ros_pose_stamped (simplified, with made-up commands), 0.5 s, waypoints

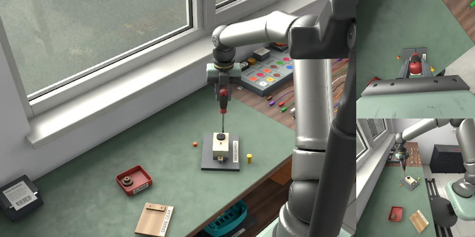R 548 -228 181, 0 0 -100, -70 -71 0, 28. Base. Camera -283 645 1026, 62 -49 -61, -66 -75 -6
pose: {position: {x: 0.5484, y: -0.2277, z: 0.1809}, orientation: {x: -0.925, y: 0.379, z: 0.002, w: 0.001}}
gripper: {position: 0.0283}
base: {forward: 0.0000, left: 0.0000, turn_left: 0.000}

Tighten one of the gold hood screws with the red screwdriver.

pose: {position: {x: 0.5445, y: -0.2221, z: 0.1944}, orientation: {x: -0.997, y: 0.074, z: 0.002, w: 0.001}}
gripper: {position: 0.0190}
